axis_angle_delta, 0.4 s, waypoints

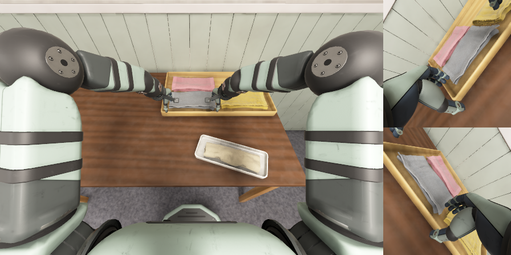R 608 -115 128, -2 0 -100, 99 13 -2, 60, tips 13 3 104, 18 76 105, 3 76 105, -10 77 103. L 606 113 127, -3 0 -100, -99 13 2, 60, tips 13 -3 105, 18 -76 106, 3 -76 106, -10 -76 103. Base. Head 0 55. Camera 128 0 623, 57 0 -82, 0 -100 0

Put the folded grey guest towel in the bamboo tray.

right position: -4.8 -2.9 2.5; rotation: -0.01 -0.06 1.00 3.9; gripper: 8.1; thumb: 0.0 -1.4 -0.1; index: 0.0 1.3 -0.1; middle: 0.0 1.4 0.0; ring: 0.0 1.3 -0.1
left position: -4.7 2.6 2.4; rotation: 0.01 -0.11 -0.99 4.1; gripper: 8.0; thumb: 0.0 1.3 -0.2; index: 0.0 -1.3 -0.2; middle: 0.0 -1.3 -0.1; ring: 0.0 -1.4 -0.1
base: 0.0 0.0 0.0
